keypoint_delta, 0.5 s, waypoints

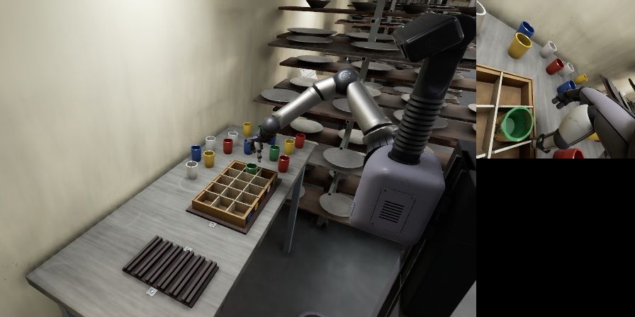R 98 588 1041, 2 100 1, -31 0 95, 62, tips 13 1 105, 20 76 105, 5 77 105, -9 34 53. Base. Camera 696, 2 50 86, 100 -4 0

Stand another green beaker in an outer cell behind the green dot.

R605512651496501493493501502t500500500i500500500m500500500r500500503 B500500500
